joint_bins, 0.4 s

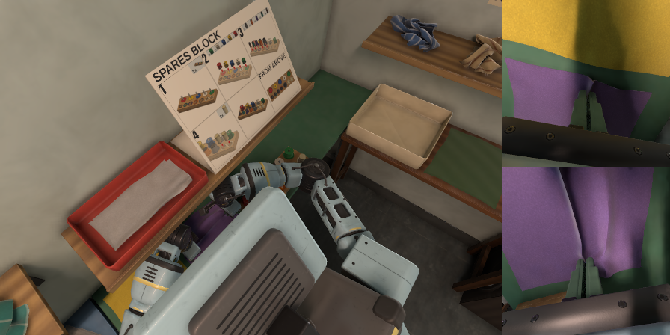R joints 116 38 -76 97 -100 97 -32, 570 -190 15, 7 1 -100, 100 -2 7, 2. L joints 120 10 -81 80 80 -95 -22, 571 3 16, 7 -1 -100, 100 -2 7, 2. Torso joints 262. Base. Camera 195 27 969, 38 -38 -84, -76 -64 -6

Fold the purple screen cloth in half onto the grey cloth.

129 143 129 170 94 114 151 0 135 139 123 171 95 136 159 6 128 128 128 128
